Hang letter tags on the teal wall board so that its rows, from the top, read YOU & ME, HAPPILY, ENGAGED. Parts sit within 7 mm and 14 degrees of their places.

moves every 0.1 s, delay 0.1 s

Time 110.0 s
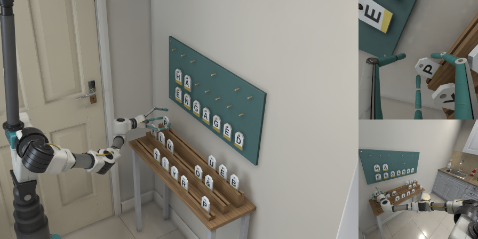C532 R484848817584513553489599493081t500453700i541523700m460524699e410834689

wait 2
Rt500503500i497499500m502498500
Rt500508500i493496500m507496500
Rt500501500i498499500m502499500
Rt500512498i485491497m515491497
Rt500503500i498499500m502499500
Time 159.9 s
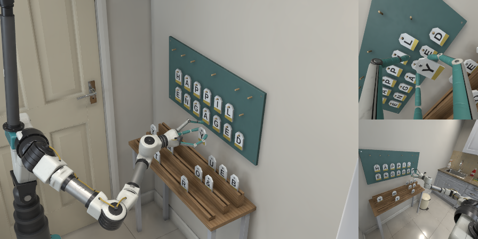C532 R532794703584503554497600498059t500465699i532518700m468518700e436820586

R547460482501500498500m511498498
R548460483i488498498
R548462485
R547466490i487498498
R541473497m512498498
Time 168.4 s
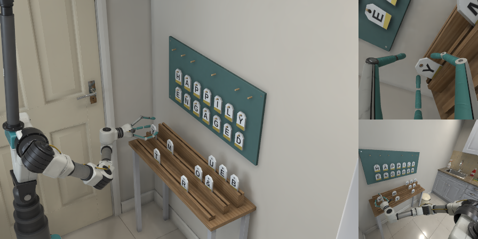C532 R466856805584512553490599494080t500453699i541523699m460524700e409847677

R499499500
hold
hold
R499499500
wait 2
Rt500506500i495497500m505497500
Rt500511500i490494500m510494500
Rt500506499i493496499m507496499
Rt500519496i476486494m524486494
Rt500503500i500501500m501500500
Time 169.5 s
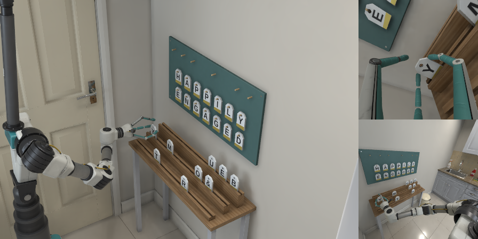C532 R466856805584512553490599494062t500463699i533518699m467519699e409847677

R499499500t500510499i482492497m518492497
Rt500493502i498504501m502504501
Ri497503501
R499495500
R499489500i496502500m504501500
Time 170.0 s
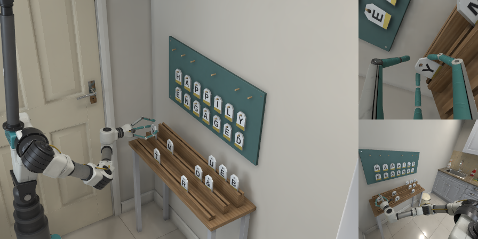C532 R466856805584512553490599494060t500466699i533519700m467518700e409847677

R499478501
R499465501i495499499m505500499
R499452501i495498499m506499499
R499441500e513484506
R500436501i494498499m506498499
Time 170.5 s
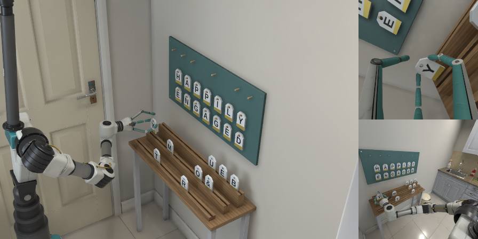C532 R467843805584512553490599494061t500465699i533519700m467520700e411845677

R502433502i494498499m507498499
R504434503501500499500i493497499
R506434504501500498500m508497499
R508434505502500497500i492497499
R510434506502500497500i492498498
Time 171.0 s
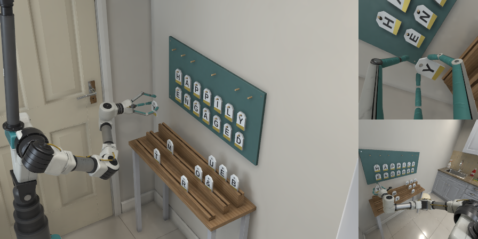C532 R469811807584510554491599495060t500465699i533518700m468518700e417833683

R511435507502500496500i491498498m508497498
R512436508502500496500m509498498
R512435508m509498498
R512435508502500497500i491498499m510498499
R513435507502500497500
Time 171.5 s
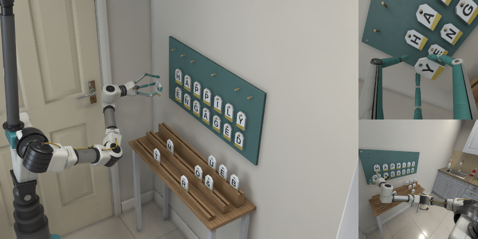C532 R475783810584505554496600497059t500465699i532518700m468517699e421818690

R512436507i490498498
R513435507501500498500m510499498
R513435508i489498498m511499498
R515438510
R519444512
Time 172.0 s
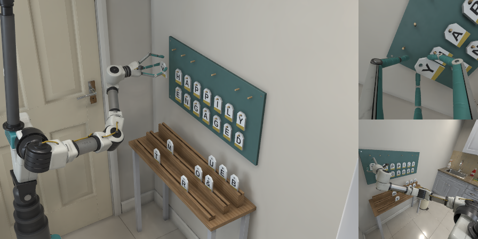C532 R482755813584502554498600499059t500465699i532517699m468518700e422799697

R521456513i488498498m512499498
R521471513
R516484510
Rm513498498
R502497502i487498499
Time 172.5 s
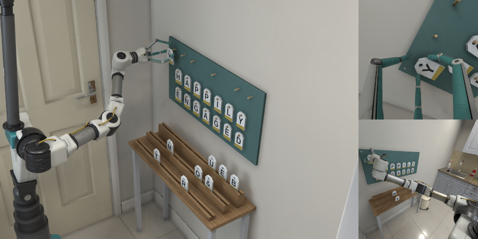C532 R490742818584502554498600499059t500465699i532517699m468518700e419786701

hold
hold
Ri486498498m514498498
hold
Ri486498497m514498497
Ri485498497
R497498500m515498497
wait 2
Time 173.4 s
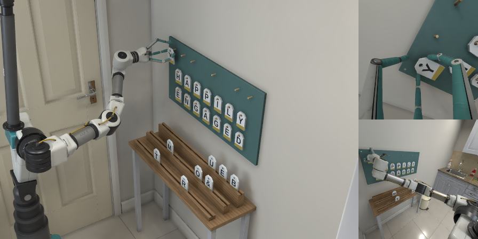C532 R490742819584502554498600499059t500465699i532518700m468518699e419786701

Ri484499496m516498497
hold
R501499500t500496501i487500497m513500498
R504499502i488500498m512500498
R508499505t500497500
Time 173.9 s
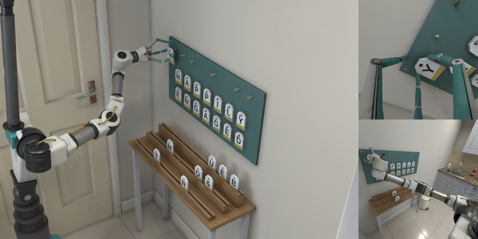C532 R491742819584502554498600499061t500463700i532519699m468519699e418785702

R510499508
R511499508i489499498
R510499506m511500498
R506500504
R502500502
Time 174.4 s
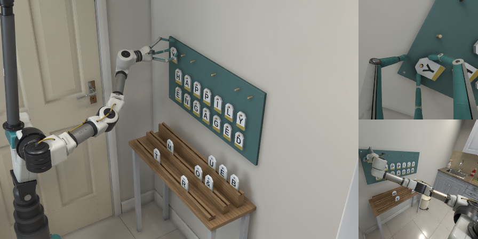C532 R495742822584502554498600499063t500461699i532519699m468519699e416782703

Ri490499498
Rm510500498
hold
Ri490500499
Rt500495500i496503499m504503499
Rt500492500i499505500m500505500
Ri501506500m499506500
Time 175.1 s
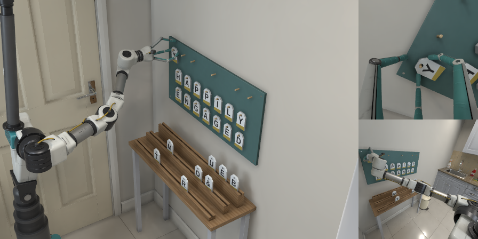C532 R496742822584502554498600499064t500460699i533519699m468519699e415781704

Ri502505500m498505500
Ri503503500m497503500
Ri504501500m495501500
Ri505499501m495499501
Ri504498501m496498501
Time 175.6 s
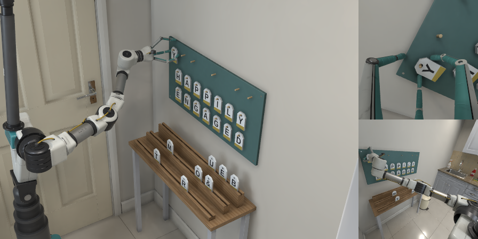C532 R496743822584502554498600499077t500453699i536526699m464526699e415781704

hold
Ri501499500m499499500
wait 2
R492499495
R484499490
R477500484
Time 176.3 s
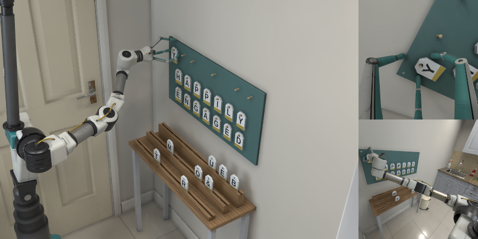C532 R494742821584502554498600499081t500453699i540524700m459524700e417783703

R475503479
R480511471
R488520464
R500530457
R508536453
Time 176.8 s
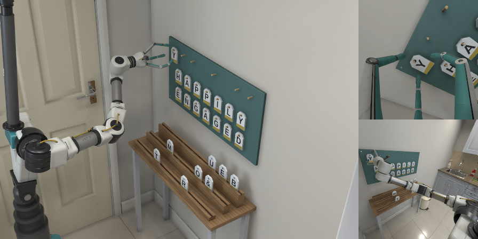C532 R487749808584502554498600499081t500453699i540523700m459524700e426797693

R513540451
R515541450
R516541451
R516541451499500501500
R515541452
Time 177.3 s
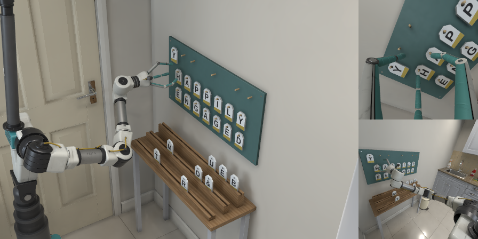C532 R494767786584502554498600499081t500453699i540523700m459524700e435817673

R515541452499501502500
R515542452499501502500
R515541452498501502500
R515541452498500502500
R515540452498500502500
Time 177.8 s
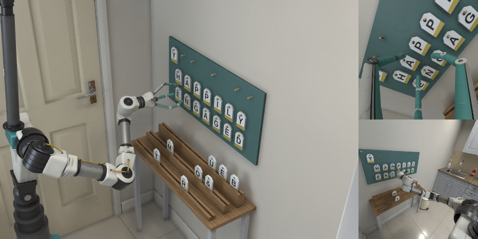C532 R502786764584506554495600497081t500453699i540523700m459524700e437831650

R516541451499500502500
R516541451499500502500
R515541452499500502500
R515541452498500502500
R515541452e487514446
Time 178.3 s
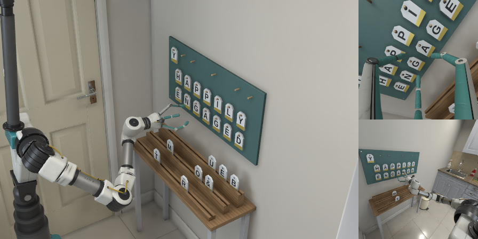C532 R509805743584509554492600495081t500453699i540523700m459524700e435839625

R516541452
R515541452499500501500
R515541452
R515541452
R515543453500501501500
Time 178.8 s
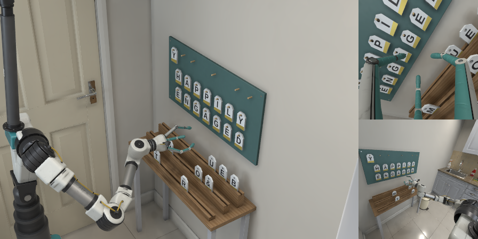C532 R517824721584511554490599494081t500453699i540523700m459524700e428843601

R514546456
R512548461
R509550471e473516482
R506549481e473520493
R502541491e478520502
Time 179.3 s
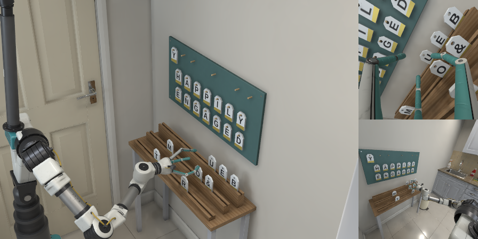C532 R522844706584512553490599494081t500453699i540523700m459524700e419846589

R500529497e484516505
R499515500e491510504
Re496504502
hold
hold
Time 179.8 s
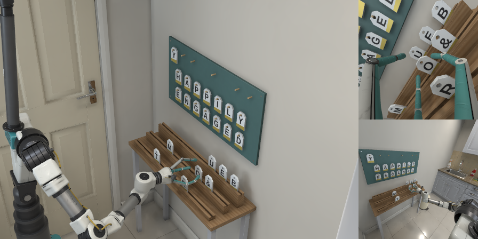C532 R523854704584512553490599494081t500453699i540523700m459524700e413852591

hold
hold
hold
R499497501
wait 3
R506501505
R513503510499499500500
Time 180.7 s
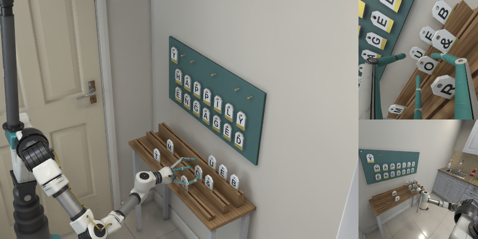C532 R523854704584512553490599494081t500453699i540523700m459524700e413852591

R515504512
R513503509
R506502505
hold
hold
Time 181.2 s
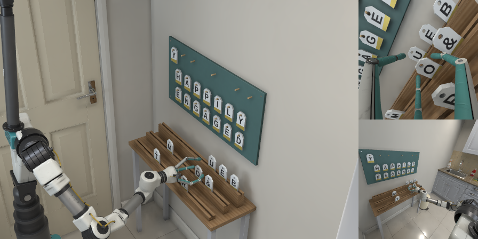C532 R528856708583513554490599493081t500453699i540523700m459524700e416852596

hold
Rt500503500i498498500m502499500
R499498501t500508500i493496500m507496500
Rt500501500i498499500m502499500
Rt500512498i485491497m515491497
Rt500502500i498499500m502499500
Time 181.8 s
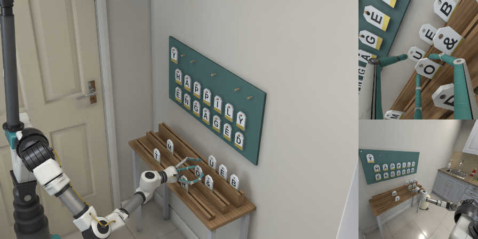C532 R528856708583513554490599493070t500458699i536521700m464521700e416852596

Rt500504500
Rt500509498i485493497m515493497
Rt500525494i467481490m533481490
Rt500530491i457476484m543476484
Rt500489503i499506501m501505501
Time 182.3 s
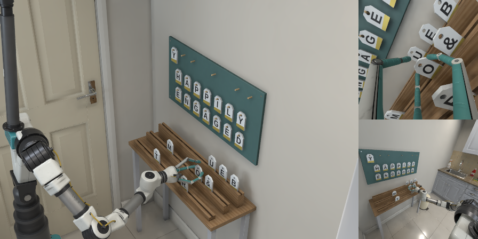C532 R528856708583513554490599493048t500476696i532512698m468512698e416852596

Rt500479506i501508502m499508502
Rt500478506i501509502m500509502
Rt500495501i498507500m503506500
Rt500502500i497506500m504505500
Rt500503499i496503499
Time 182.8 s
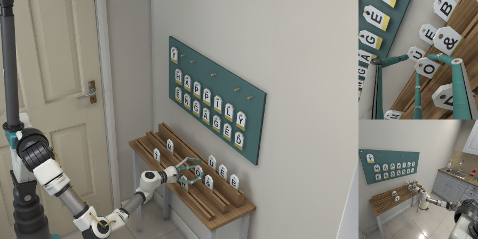C532 R528856708583513554490599493064t500462700i533519700m467519700e416852596

Rm504501499
R499498500i495500499m505500499
R499492500i495499500m505499499
R499484500i494499499
R499469500i494498499m506498499
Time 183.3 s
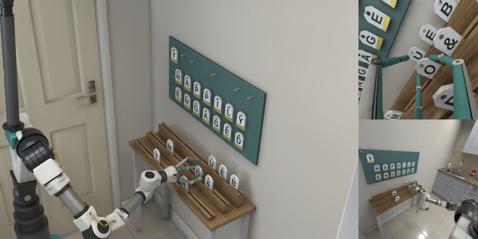C532 R528854708583513554490599493062t500465699i533521700m468521700e417851595

R498456501i493497499m506497499
R498443502
R497437504i492497499m507497499e524472494
R495434510i492497499m508497499e524473501
R492436518500500499500i492497499m508497499e524477510
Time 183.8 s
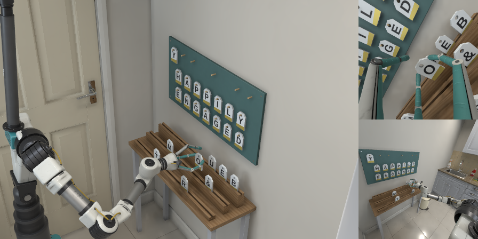C532 R528831709583512554490599493061t500465699i532519700m467519700e427840592

R488438527i492497499m508497499
R485443534501500499500i491497499m509497499
R483447541501500499500
R481452545501500498500m510497498
R480454548501500497500
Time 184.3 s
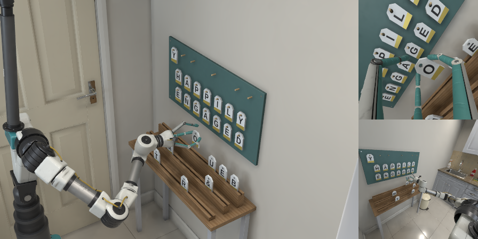C532 R522807724584510554491599494060t500465699i532518700m468517700e437833606

R480455548502500497500i490497498m510498498
R480455548502500497500m510498498
R481455548502500498500i489498498
R481456548502500498500m511499498
R480455549502500497500i489498498
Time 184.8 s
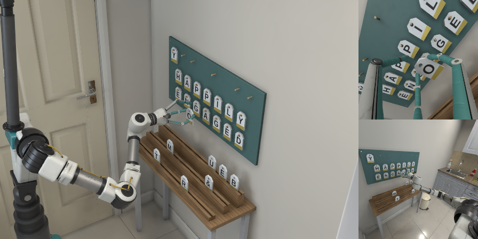C532 R514787746584506554495600497059t500465699i532517700m468517699e443827629

R480456548i488498498
R480455548501500498500i488499498m512499498e501479555
R480455548501500498500
R479455549501500498500i487499498
R480455548501500498500
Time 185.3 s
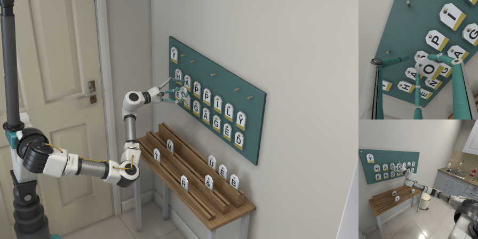C532 R507770765584503554498600499059t500465699i532517700m468517699e443820649

R480455548m513499498
R481456548i486498497
R482456548
R487459548
R494463545m514498498
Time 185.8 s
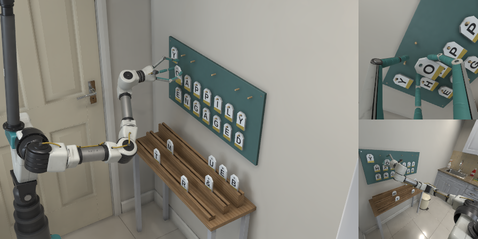C532 R500751786585501553499600499059t500465699i532517699m468518700e440804672

R503474537i485499497
R508484526m515498498
R508493514
hold
Rm516498497
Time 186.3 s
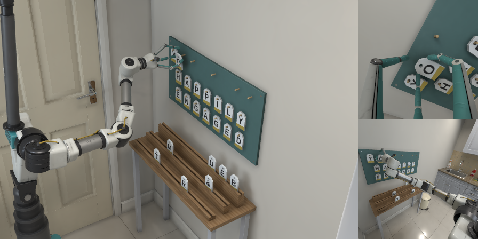C532 R502742799584501553499600499060t500465699i531518699m467518700e434791685

Rm517498497
Ri485498498
Rm517497497
Ri484497498
Rm517496497
R497499500i483497497m518496497
hold
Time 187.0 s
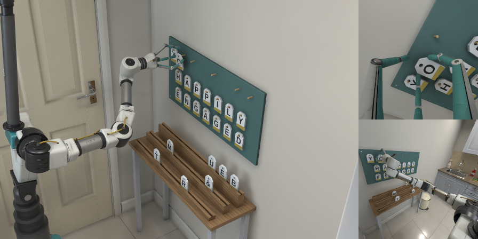C532 R502742799584501554499600499060t500465699i532518700m468519700e434791685

hold
Rm518496496
Ri482496496
hold
R500499502t500497500i485498497m515498497
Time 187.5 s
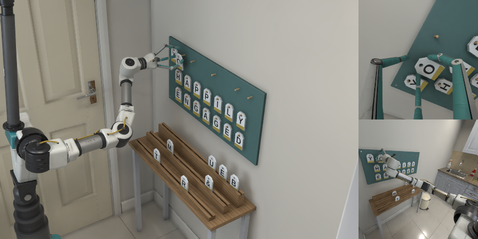C532 R502742799584501554499600499059t500465699i532518700m468518700e434791685

R504498504m515499497
R508498507i486499497m514499497
R511498508t500499500i486499497
R511499509m514499497
R509499508i487499497m513499497
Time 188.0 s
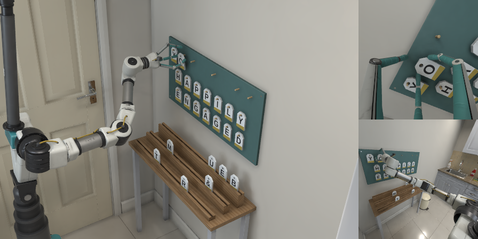C532 R505742801584501554499600499062t500462699i532519699m468519699e433789686

R506500506i487499497
hold
Rm512499498
Ri488499498
hold
Rm511499498
Rt500494500i493502499m506502499
Rt500492500i497505499m502504499
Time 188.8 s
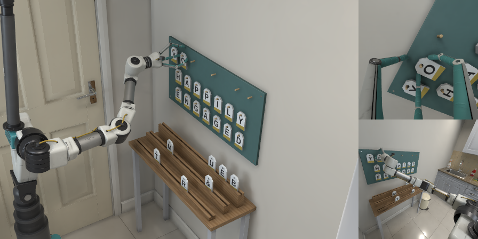C532 R508742803584501554499600499064t500460699i532519699m468519699e432788688

Rt500493500i499505499m500505499
Ri500505500m499505500
R499500501i501503500m498504500
Ri502502501m497502501
Ri504500501m496501501
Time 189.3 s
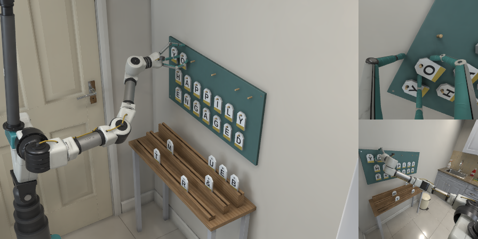C532 R508742803584501554499600499075t500453699i534525699m465525698e432788688

R498498500i505499501m495499501
Ri505498500m496498500
hold
hold
hold
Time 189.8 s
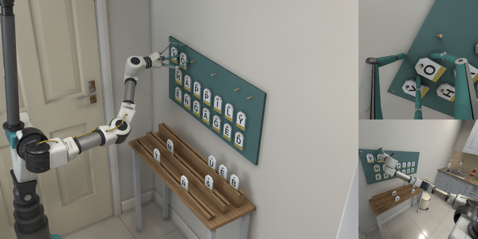C532 R508742803584501554499600499081t500453699i540523699m460523699e432788688

hold
R491499496
R484499491
R477500485
R475503480
R481511475
R491521469
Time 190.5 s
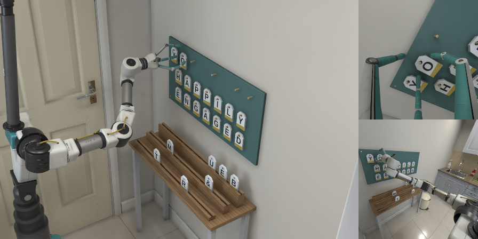C532 R502743799584501554499600499081t500453699i541523699m460523699e434792684

R504532463
R513540459
R519544458
R521545458500500501500
R521545459499500501500
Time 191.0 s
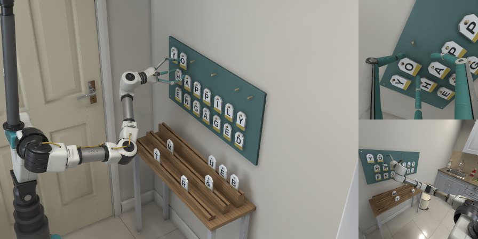C532 R504757783584501554499600499081t500453699i540523699m460523699e441807669

R521546459499500502500
R521546459498500502500e502531454
R522546458498500502500
R522545458498500502500
R522545458498500502500
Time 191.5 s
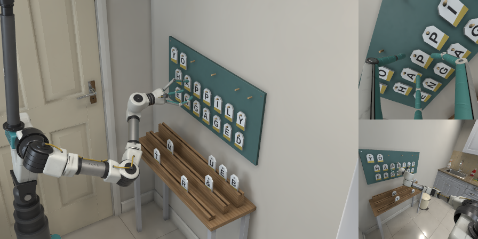C532 R515780762584505554496600497081t500453699i541523699m460523699e443823644

R522545459499500503500
R522545459499500503500
R522544459499500502500
R521545458498500502500
R521545458
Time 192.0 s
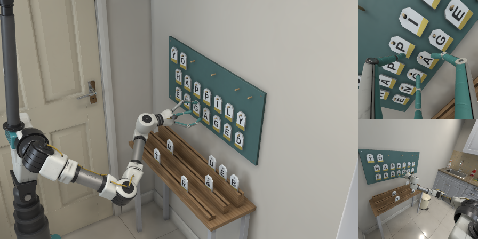C532 R524799745584509554493600496081t500453699i541523699m460523699e441830627

R522545458498500502500
R522546459
R521547460
R519550462e481519473
R518551466
